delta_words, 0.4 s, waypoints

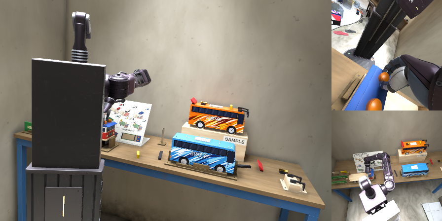R -329 406 1431, 0 100 0, -38 0 -93, 19, tips 11 24 104, 20 56 105, 5 55 105, -9 36 47, -18 36 43. Base. Camera 1358, 2 20 98, 99 -11 0

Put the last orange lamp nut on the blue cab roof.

R right 2 cw 41 close 15t502510498i500494499m499495499r500499500l500500500 B500500500
